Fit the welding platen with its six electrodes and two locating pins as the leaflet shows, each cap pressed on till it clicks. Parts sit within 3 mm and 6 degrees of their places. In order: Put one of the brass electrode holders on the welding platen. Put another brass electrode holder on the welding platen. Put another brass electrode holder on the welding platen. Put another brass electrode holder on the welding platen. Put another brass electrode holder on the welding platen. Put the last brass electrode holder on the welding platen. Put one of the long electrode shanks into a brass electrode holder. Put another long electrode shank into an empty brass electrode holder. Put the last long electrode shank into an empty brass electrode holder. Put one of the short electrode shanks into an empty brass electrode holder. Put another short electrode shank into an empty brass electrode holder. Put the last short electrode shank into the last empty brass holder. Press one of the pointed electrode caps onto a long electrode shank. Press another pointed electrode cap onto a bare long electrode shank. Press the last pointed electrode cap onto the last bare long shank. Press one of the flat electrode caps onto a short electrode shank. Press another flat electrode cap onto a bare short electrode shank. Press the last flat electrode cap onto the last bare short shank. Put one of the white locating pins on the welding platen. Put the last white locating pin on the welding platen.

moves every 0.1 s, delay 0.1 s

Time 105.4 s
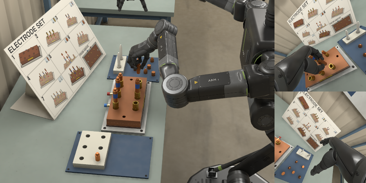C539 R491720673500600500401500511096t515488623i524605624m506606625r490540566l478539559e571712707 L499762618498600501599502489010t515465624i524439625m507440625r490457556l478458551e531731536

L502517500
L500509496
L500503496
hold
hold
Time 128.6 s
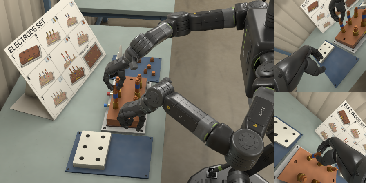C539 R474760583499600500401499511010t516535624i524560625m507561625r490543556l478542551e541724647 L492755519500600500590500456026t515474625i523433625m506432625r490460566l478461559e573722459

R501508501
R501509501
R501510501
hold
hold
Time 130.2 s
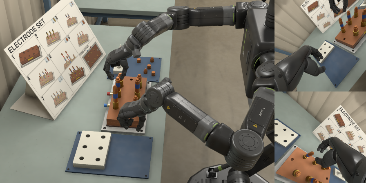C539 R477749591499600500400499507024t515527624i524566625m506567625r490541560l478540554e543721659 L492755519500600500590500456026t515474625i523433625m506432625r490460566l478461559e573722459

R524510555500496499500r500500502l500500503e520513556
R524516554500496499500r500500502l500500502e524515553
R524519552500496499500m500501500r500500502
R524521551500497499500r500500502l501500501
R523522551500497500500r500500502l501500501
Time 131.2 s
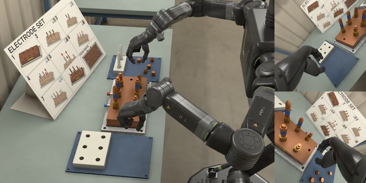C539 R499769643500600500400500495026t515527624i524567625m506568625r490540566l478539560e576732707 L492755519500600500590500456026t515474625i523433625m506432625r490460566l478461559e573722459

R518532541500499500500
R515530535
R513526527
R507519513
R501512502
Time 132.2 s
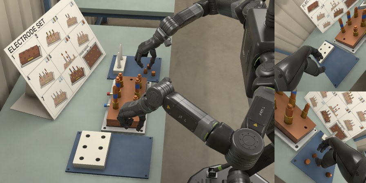C539 R507787660500600500400500494026t515527624i524567625m506568625r490540566l478539560e591734714 L492755519500600500590500456026t515474625i523433625m506432625r490460566l478461559e573722459

R500512500
R501516500
R501515500t500502500i500499500m500497500
R501512500t500504500i500497500m500495500
R500508500
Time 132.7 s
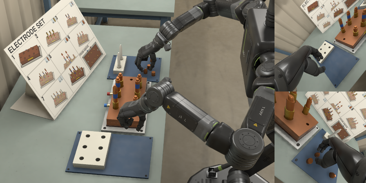C539 R507794660500600500400500494022t515528624i524566625m506565625r490540566l478539560e591736714 L492755519500600500590500456026t515474625i523433625m506432625r490460566l478461559e573722459

Rt500503500i500497500m500495500
Rt500503500i500497500m500495500
Rt500503500m500495500
Ri500497501m500497500
Rt500498500i500497500m500500499
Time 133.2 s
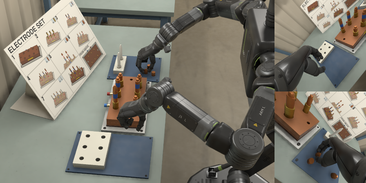C539 R507795660500600500400500494014t515531624i524562625m506560626r490540566l478539560e591737713 L492755519500600500590500456026t515474625i523433625m506432625r490460566l478461559e573722459

Ri500496500
Ri500495500
hold
Rt500503499i499499499
Rt501509498i499498498m500497499r500500498l501501498
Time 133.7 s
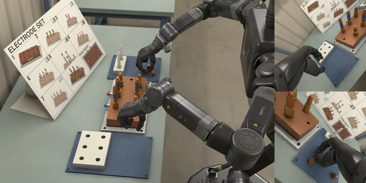C539 R507795660500600500400500494015t515529624i524557626m506560625r490540566l478539560e591737713 L492755519500600500590500456026t515474625i523433625m506432625r490460566l478461559e573722459

Rt501511498r500500497
R501496500t501509498i499496499m500497499l501500497
R501489500t501509498i499494499m500496499r500500497l501500497
R498480496500501500500t501510497i499493498m500494498r500500497
R494472489500502500500t501511496i499493497r500500497l500500498
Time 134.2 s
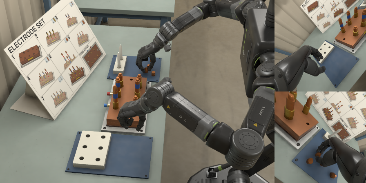C539 R506791660500600500400500494012t515532624i524558625m507559625r490540562l479539556e590736714 L492755519500600500590500456026t515474625i523433625m506432625r490460566l478461559e573722459

R490467480500503500500t501513496i498492497m499493497r500500497l500500498
R486464472500504500500l500500498
R482463466500504500500r500501497l500501498
R480464463500504500500
R480467462500504500500
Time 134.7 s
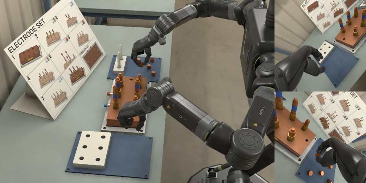C539 R499774646500600500400500501011t515532624i523558625m506558625r490541558l479540553e575734705 L492755519500600500590500456026t515474625i523433625m506432625r490460566l478461559e573722459

R480468460500504500500i499493498r500501499l500501499
R480470460500504500500
R479472459500504500500
R478474458500504501500r499501499l500501499
R478476458500504501500
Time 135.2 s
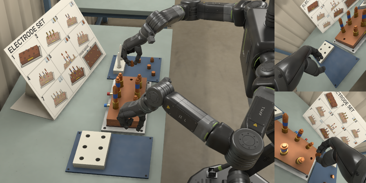C539 R488759624500600500400500508011t515532624i524557625m506558625r490542557l478541552e556729687 L492755519500600500590500456026t515474625i523433625m506432625r490460566l478461559e573722459

R478478457500504501500
R479481458e475489454
R480489461t501515496i498492497m500493497r500501500
R482498465t501513497i499493498m500494498
R488504476t501515496i499492497m500493497
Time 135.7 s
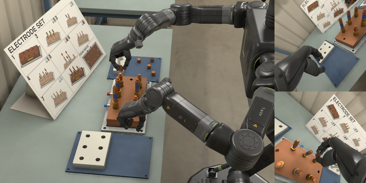C539 R477753603500600500401500511011t515532624i524557625m506559625r490543556l478542551e544723665 L492755519500600500590500456026t515474625i523433625m506432625r490460566l478461559e573722459

R496507492t502517495i498491497m500492497
R501507502t502515495i498492497
Rt501513496i498494498m500493497
hold
hold
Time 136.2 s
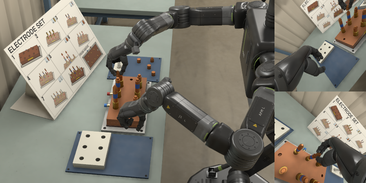C539 R475756601500600500401500511011t515532624i523558625m507559625r490543556l478542551e544725663 L492755519500600500590500456026t515474625i523433625m506432625r490460566l478461559e573722459

hold
R501500500
R501501501
R501503501
R501504501
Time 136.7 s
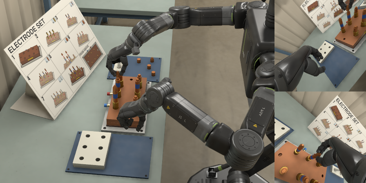C539 R475756601500600500401500511011t515532624i523558625m507559625r490543556l478542551e544725663 L492755519500600500590500456026t515474625i523433625m506432625r490460566l478461559e573722459

R501505501
R501504501
R501504501
R501504501
R501504501
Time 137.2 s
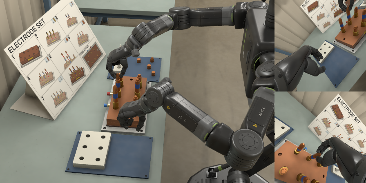C539 R475759601500600500401500511011t515532624i523558625m507559625r490543556l478542551e544726663 L492755519500600500590500456026t515474625i523433625m506432625r490460566l478461559e573722459

hold
hold
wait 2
Rt502515495i499493497m499492496
R501501501t502516495i499492497
R501503501
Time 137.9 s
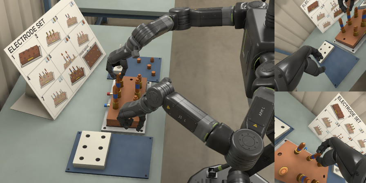C539 R475760601500600500401500511010t515532624i524557625m506558625r490543556l478542551e544727663 L492755519500600500590500456026t515474625i523433625m506432625r490460566l478461559e573722459

R502505501
R502507501t503518494i498492497m500491496
R501508501t503521492i498491496m500490495
R501509501t503523491i498490496m499489494
Rm499489495
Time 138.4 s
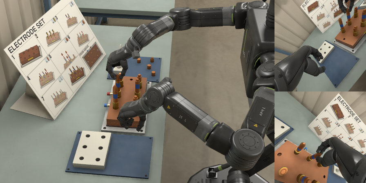C539 R475760601499600500401499511010t515532624i524557625m506558624r490543556l478542551e545727663 L492755519500600500590500456026t515474625i523433625m506432625r490460566l478461559e573722459

hold
Rt503522492
hold
hold
R501509501t504526490i497488496m499486494
R501511501t504527489i497488495m499486493
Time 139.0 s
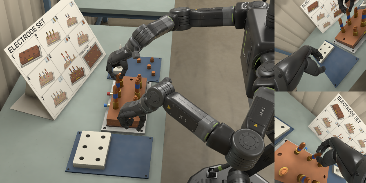C539 R475761601499600500401499511009t515533624i524557625m506558624r490543556l478542551e545727663 L492755519500600500590500456026t515474625i523433625m506432625r490460566l478461559e573722459

R501511501
hold
R501511502500500498500
hold
Rt505527489i497488495m501487495
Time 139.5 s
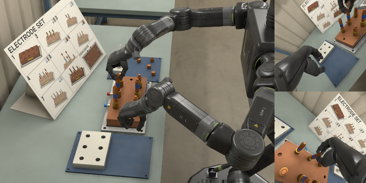C539 R475761601499600500401499511008t514533623i524556624m504558624r490543556l478542551e545727663 L492755519500600500590500456026t515474625i523433625m506432625r490460566l478461559e573722459

R501510502t503521492i498491496m501490496
R501505502t501507498i499497499m500497499
R501500502t500499500i501500500m499500500
R501497501t500499500i500501500m499501500
R501494501t500498500i500502500m500502500
R502488501t500498500i499502500m500502500
